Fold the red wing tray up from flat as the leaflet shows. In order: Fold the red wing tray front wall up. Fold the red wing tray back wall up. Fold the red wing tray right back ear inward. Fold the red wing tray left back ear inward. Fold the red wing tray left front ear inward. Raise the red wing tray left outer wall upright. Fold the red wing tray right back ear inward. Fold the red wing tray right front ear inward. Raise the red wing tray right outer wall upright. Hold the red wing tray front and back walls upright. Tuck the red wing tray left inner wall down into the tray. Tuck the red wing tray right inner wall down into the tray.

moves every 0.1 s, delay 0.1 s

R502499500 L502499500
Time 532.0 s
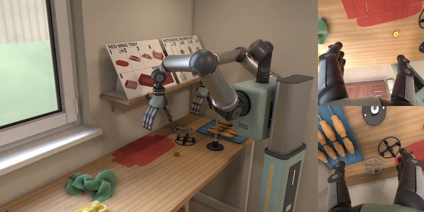C518 R568645664499600500423499436126t500425645i523574647m500574647r477574647e629567703 L501635579500600500577500564126t500576645i523426647m500426647r477426647e545550517

R502498500 L502498500
R501495500e499496500 L501495500e499496501
R501491500e499492500 L501490500e498491501
R502487500e499487500 L502486500e498487501
R502483499e499484500 L502483500e498484501
R502480499e499481499 L502480499e499481501
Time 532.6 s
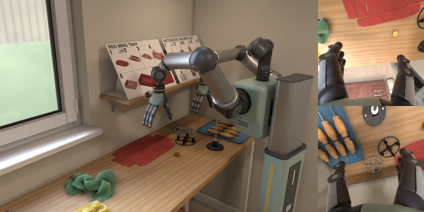C518 R568642664499600500423499436126t500425645i523574647m500574647r477574647e629564703 L501632579500600500577500564126t500576645i523426647m500426647r477426647e545547517

R501476500e500478499 L501475499e500478502
R501474500e500477499 L501473500e501477502
R502475500e500478499 L502475500e500478502
R502478500e499480500 L502478500e499479501
R501479500e499480500 L501479500e498479501
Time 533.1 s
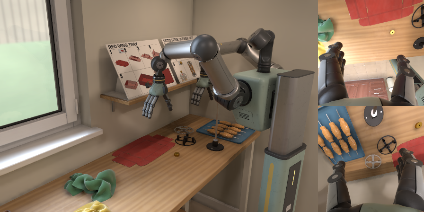C518 R568629664499600500423499436126t500425645i523574647m500574647r477574647e630552703 L501619579500600500577500564126t500576645i523426647m500426647r477426647e545535518

R501480500e499480500 L501479500e498479501
R501479500e499479499 L502479500e499479501
R502478500e499479499 L502478500e499479501
R502479499e499480500 L502478500e499479501
R502478499e499480500 L502478500e499479501
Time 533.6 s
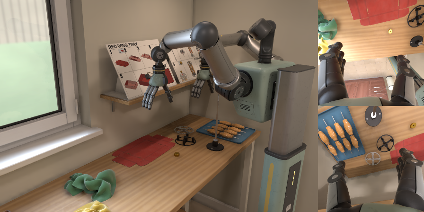C518 R568618664499600500423500436126t500425645i523574647m500574647r477574647e630541703 L501608579500600500577500564126t500576645i523426647m500426647r477426647e545524518

R501478500e499480500 L502479499e499479501
R501480500e499480500 L501480499e498480501
R502479500e499479500 L501478500e498479501
R502477500e499478499 L502476500e499478502
R502478500e499479500 L502477500e499479501
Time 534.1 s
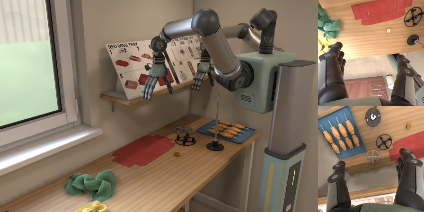C518 R568607664499600500423500436126t500425645i523574647m500574647r477574647e630530703 L501597579500600500577500564126t500576645i523426647m500426647r477426647e545513518

R502478500e499480499 L502478500e499479501
R502479500e499480500 L502479500e498480501
R501479500e499480500 L502479500e498479501
R501479499e499479500 L501478500e498478501
R502479499e499479499 L501478499e498478501
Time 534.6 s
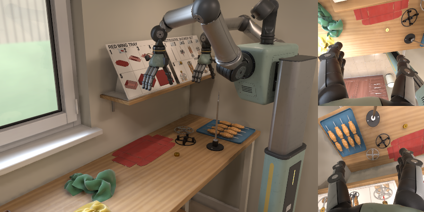C518 R568595664499600500423499436126t500425645i523574647m500574647r477574647e630518703 L501585579500600500577500564126t500576645i523426647m500426647r477426647e545501518

R502478500e499479499 L502478499e499479501
R502478500e499480500 L503478500e499479501
R502477500e499479500 L502477500e499479502
R502479500e499480500 L502479500e498479502
R502479500e499479499 L502479500e498479502
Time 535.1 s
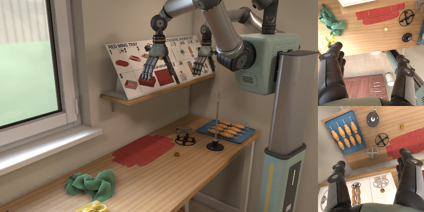C518 R568584664499600500423500436126t500425645i523574647m500574647r477574647e630507703 L501574579500600500577500564126t500576645i523426647m500426647r477426647e546490518

R502480499e499480499 L502479500e498480501
R502480499e499481500 L502480500e498481501
R502483500e498483501 L502483500e497481501
R502487500e498485501 L502487499e496484500
R502492500e498491500 L502491499e497490501
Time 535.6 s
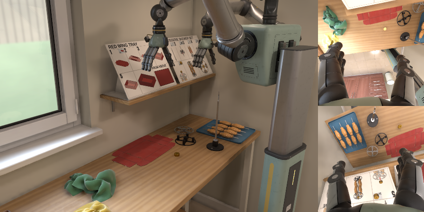C518 R568573664499600500423499436126t500425645i523574647m500574647r477574647e630496703 L501563579500600500577500564126t500576645i523426647m500426647r477426647e545479518

L502495500e498496501
R502498500
hold
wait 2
B500501500
B499505501
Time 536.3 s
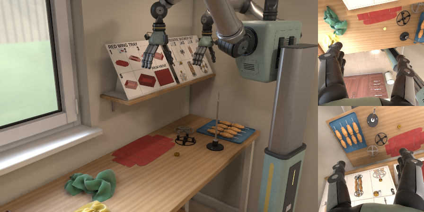C518 R568571664499600500423499436126t500425645i523574647m500574647r477574647e629493703 L501561579500600500577500564126t500576645i523426647m500426647r477426647e545476517

B498513503
B497521505
B496527506
B495534507
L499500497 B494540509
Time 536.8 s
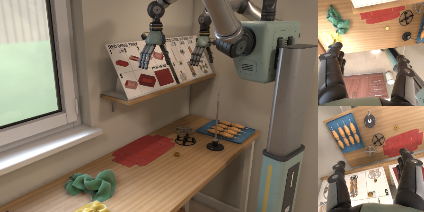C518 R562571657499600500424499435126t500425645i523574647m500574647r477574647e622493697 L497561572499600500576500565126t500576645i523426647m500426647r477426647e540476510

B493546510
B493550511
B492554512
B492556512
B491558512
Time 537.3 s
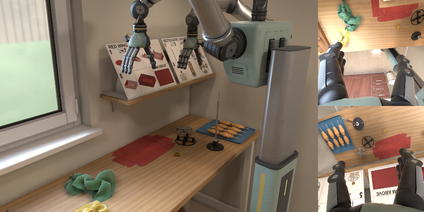C518 R542571634499600500427499432126t500425645i523574647m500574647r477574647e601493677 L480561547500600500573500568126t500576645i523426647m500426647r477426647e526476487

B491560513
B491560514
B491561514
B491558513
B492556512
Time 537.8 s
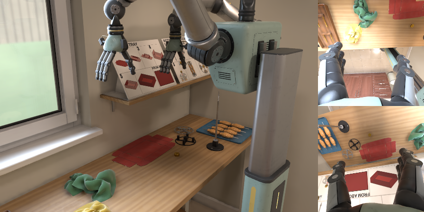C518 R518571604499600500430500429126t500425645i523574647m500574647r477574647e576493650 L461561514500600500570500571126t500576645i523426647m500426647r477426647e510476456

B492551511
B493548511
B494542509
B495537508
B495531507
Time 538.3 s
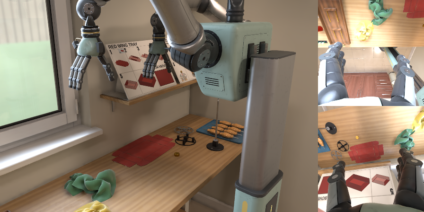C518 R499571578499600500433500426126t500425645i523574647m500574647r477574647e555493627 L446561485500600501567500574126t500576645i523426647m500426647r477426647e498476430

B496524505
B498517503
B499509502
hold
hold
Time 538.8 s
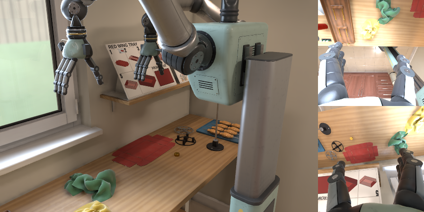C518 R492571567500600500434500425126t500425645i523574647m500574647r477574647e547493617 L440561473500600501566500575126t500576645i523426647m500426647r477426647e493476419

hold
hold
hold
hold
R501500499
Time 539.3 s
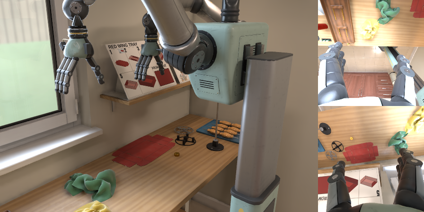C518 R492571568499600500434499425126t500425645i523574647m500574647r477574647e547493616 L440561474500600500566500575126t500576645i523426647m500426647r477426647e493476419

R501502500499500501500
R500505500498499501500
R498507498498498502500e495512504
R496510495497498503500e493517505
R494512491496497504500e493519506
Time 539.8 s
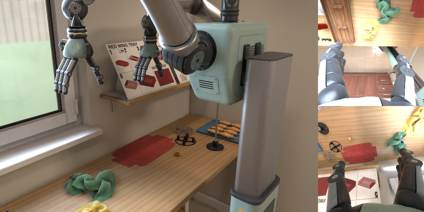C518 R491573567498600498435497424126t500425645i523574647m500574647r477574647e546496617 L440561473500600500566500575126t500576645i523426647m500426647r477426647e493476419

R492515490496497504500e493522507
R491517489495497505500e492527507 L502499500
R490518488494497506500e493532509
R490519487493498507500e494535509
R489520485493499507500e494538508
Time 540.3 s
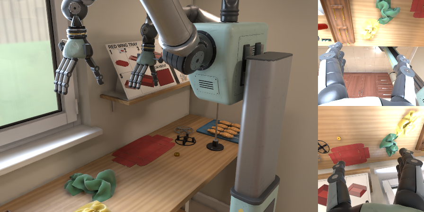C518 R485582561491599489440485421126t500425645i523574647m500574647r477574647e542509622 L440561473500600500566500575126t500576645i523426647m500426647r477426647e493476419

R488521483492499508500e495541507
R488521482492500508500e497544507
R488521483491502509500e500548505
R487520484491503509500e502550504
R488519485491504509500e504549502
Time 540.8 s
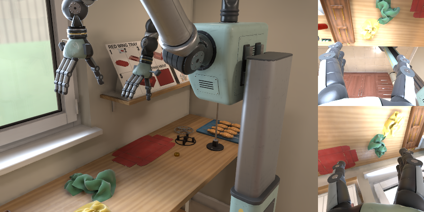C518 R477594552477594474444466425126t500425645i523574647m500574647r477574647e540532625 L440561473500600500566500575126t500576645i523426647m500426647r477426647e493476419

R489520486491506509500e506552499
R490520488492507508500e509553497
R491520491492509507500e512554494
R492521494493511507500e515553492
R494521497494512506500e518551491
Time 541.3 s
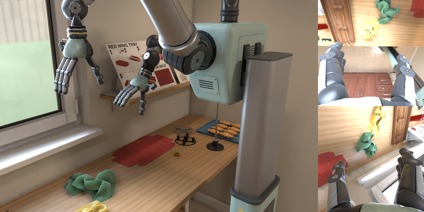C518 R470605545461585464442447439126t500425645i523574647m500574647r477574647e544560624 L440561473500600500566500575126t500576645i523426647m500426647r477426647e493476419

R496522499494513505500e520550488
R499523502495513504500e522547486
R502524505496513503500e525544485
R504525508497514501500e525541483
R507526509498514500500e525536482
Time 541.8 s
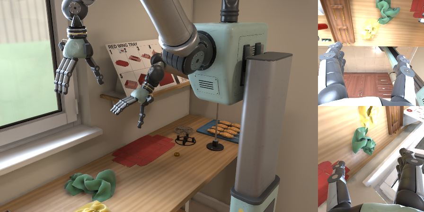C518 R467617545446577467434437460126t500425645i523574647m500574647r477574647e555586618 L440561473500600500566500575126t500576645i523426647m500426647r477426647e493476419

R509527510499514499500e526533481
R512526511500514498500e526530481
R514525511500513497500e524526481
R515525510500512497500e523523483
R516524510501511497500e522519483
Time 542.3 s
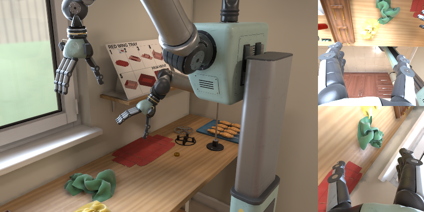C518 R472632551442579479424439479126t500425645i523574647m500574647r477574647e569603608 L440561473500600500566500575126t500576645i523426647m500426647r477426647e493476419

R517521509501510496500e520516484
R516518508501508496500e518513486
R515516507501507497500e515510487
R513513505501506497500e512508490
R511510504501504497500e509506492
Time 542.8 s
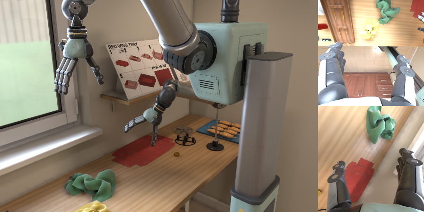C518 R479644556445583490417444492126t500425645i523574647m500574647r477574647e581612601 L440561473500600500566500575126t500576645i523426647m500426647r477426647e493476419

R508506503501503498500e506504495
R505503501e503503497
R503501500
hold
hold
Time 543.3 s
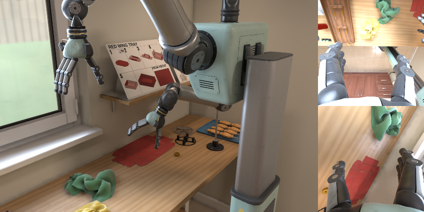C518 R483647558447585494415447496126t500425645i523574647m500574647r477574647e584614598 L440561473500600500566500575126t500576645i523426647m500426647r477426647e493476419

hold
R502499500
R503499500
R503499500
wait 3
R501499500499501500500
R501500500495504500500
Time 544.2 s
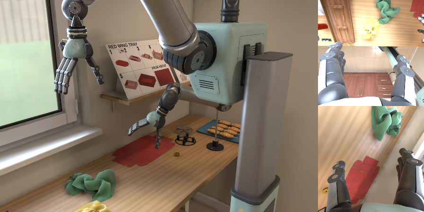C518 R483647558447585494415447496126t500425645i523574647m500574647r477574647e584614598 L440561473500600500566500575126t500576645i523426647m500426647r477426647e493476419

R501501499489508501500e512505493
R500501501484513502500
R500501505479517502500e525509485
R499501511476520503500e530510480
R499502519475524505500e535509479
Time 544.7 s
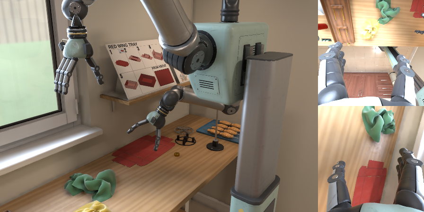C518 R482648559443580483419449529126t500425645i523574647m500574647r477574647e592617593 L440561473500600500566500575126t500576645i523426647m500426647r477426647e493476419

R502503531476527506500e540508478
R507505543477529508500e543505476
R513507554480530509500e544502476
R521510563483532509500e544499475
R529511567487531508500e542496475
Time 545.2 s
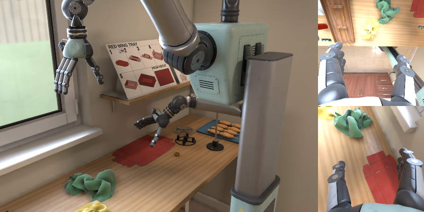C518 R485651581425564486455465582126t500425645i523574647m500574647r477574647e613620582 L440561473500600500566500575126t500576645i523426647m500426647r477426647e493476419

R536511566491528508500
R539509561495525507500
R538507552498521505500
R533505541500517504500
R524503528500512503500
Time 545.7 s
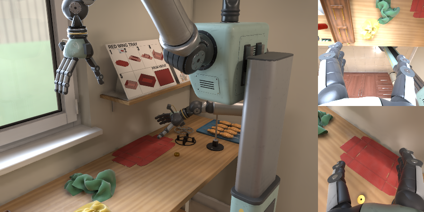C518 R503656614418554515501475597126t500425645i523574647m500574647r477574647e632617571 L440561473500600500566500575126t500576645i523426647m500426647r477426647e492476419

R514501514500506502500
R505499505
hold
hold
hold
hold
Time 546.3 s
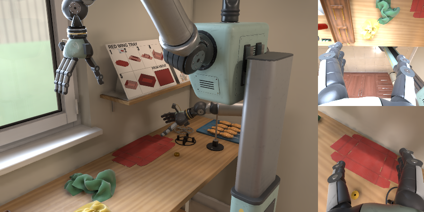C518 R508656620418552522509475596126t500425645i523574647m500574647r477574647e636616568 L440561473500600500566500575126t500576645i523426647m500426647r477426647e492476419

hold
L502500500
L501504502501499500500
L500509506503497499500e494504499
L499516509504496498500e491506499
L499522512506494497500e488510498
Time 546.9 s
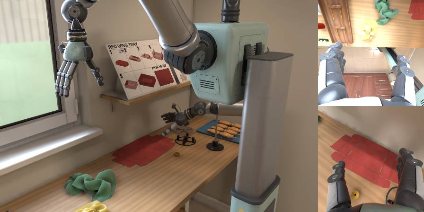C518 R508656620418552522509475596126t500425645i523574647m500574647r477574647e636615568 L440564475501600503564497577126t500576645i523426647m500426647r477426647e491477419

L500528517508492496500e485514496
L502533521509489494500e482517496
L505538525510487493500e480521495
L508541529512485491500e479524494
L512543533514482489500e478528494
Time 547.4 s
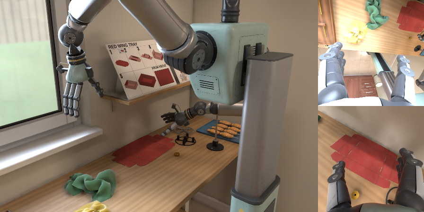C518 R508656620418553522509475596126t500425645i523574647m500574647r477574647e636616568 L440582487510597520546478586126t500576645i523426647m500426647r477426647e482485417

L517543537515479486500e478531494
L522543540515476483500e478535494
L526540542515473480500e480539494
L531537544515470477500e482542494
L534532545515468473500e484545494
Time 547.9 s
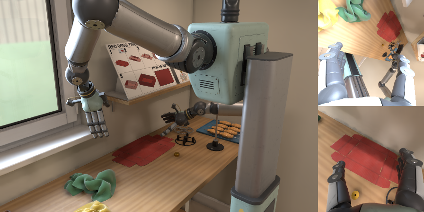C518 R508656620418553522509475596126t500425645i523574647m500574647r477574647e636615568 L451605509523582552494447585126t500576645i523426647m500426647r477426647e470503415

L534526543514466469500e486547497
L534521541514465465500e489548497
L532516536513464462500
L530512531512463458500
L526509525511464456500
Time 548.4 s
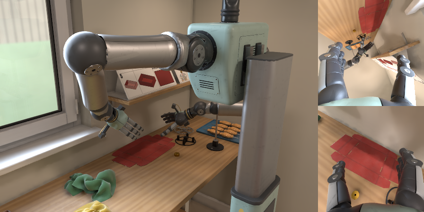C518 R508656620418553522509475596126t500425645i523574647m500574647r477574647e636616568 L467617532521548585418462542126t500576645i523426647m500426647r477426647e463528412

L522507519510464455500
L518507513509465453500
L515509506509467454500
L514511500510467454500e515545499
L512512494509468456500e516541501
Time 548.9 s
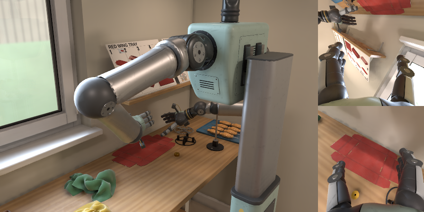C518 R508656620418553522509475596126t500425645i523574647m500574647r477574647e636616568 L476621540491525596412543480126t500576645i523426647m500426647r477426647e467555411

L511513490509470458500e518537501
L513515486509472460500e520534500
L514515484508474463500e521530501
L513516483507475467500e520527501
L513515483506478471500e519523501
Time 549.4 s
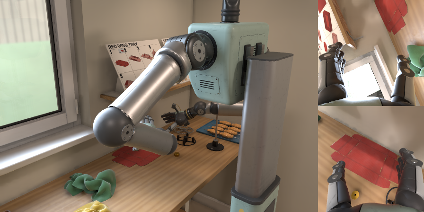C518 R508656620418552522509475596126t500425645i523574647m500574647r477574647e636616568 L481629533461528587484592463126t500576645i523426647m500426647r477426647e476574412

L513514483505481475500e517519501
L512511485504483480500e515516501
L511509488503487484500e513512501
L509507491502490488500e509509501
L506504494501493493500
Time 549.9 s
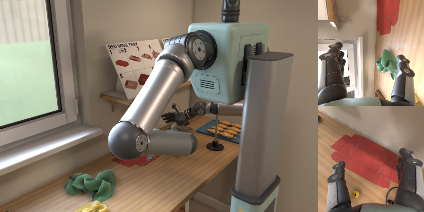C518 R508656620418552522509475596126t500425645i523574647m500574647r477574647e636615568 L487636525449540576533591474126t500576645i523426647m500426647r477426647e485583412

L503501497501497497500
L501500499
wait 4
L502499500
hold
hold
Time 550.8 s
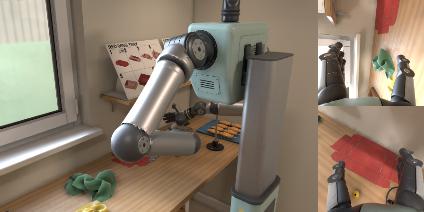C518 R508656620418552522509475596126t500425645i523574647m500574647r477574647e636615568 L488637524448542574538590476126t500576645i523426647m500426647r477426647e487584412

hold
R498506505497505496500 L502509514497500494500t500496500i500504500m500504500r500504500
R495513510494510492500 L502518528494501488500t500493500i500507500m500507500r500507500
R494516513492511490500 L501521534492502485500t500490500i500510500m500510500r500510500
R494517514492511490500 L501522534492502485500t500489500i500510500m500510500r500510500
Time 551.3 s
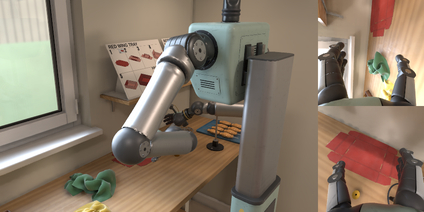C518 R507660623424560526517479596126t500425645i523574647m500574647r477574647e632617567 L489642531454551572548583471122t500571645i523431647m500431647r477431647e486588416

R494516513492511490500 L502522533493502485500t500490500i500511500m500511500r500511500
R494515512492512490500 L502521533493502485500t500492500i500511500m500511500r500511500
R495514512493512490500 L503521532492502485500t500494500i500511500m500511500r500511500
R495515512493511491500 L502522532492502485500t500495500i500511500m500511500r500511500e468498531
R495514511493510491500 L502521530493502485500t500494500i500511500m500511500r500511500e470497532
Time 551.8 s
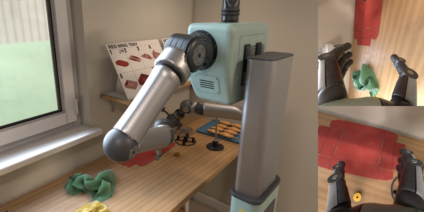C518 R504669630443576530534489593126t500425645i523574647m500574647r477574647e618621569 L490655550473571565567562459094t500559646i523447647m500448647r477448647e478594429

R495514511493510491500 L501520529493502486500t500493499i500511500m500511500r500511500
R496511509494509493500 L502520529493502485500t500491499i500511500m500511500r500511500
R498508508495507494500 L503521530493503485500t500490500i500512500m500512500r500512500
R499505504497504496500 L503519526493502486500t500490500i500505500m500505500r500505500
L503514520494501489500t500490500i500505500m500505500r500505500
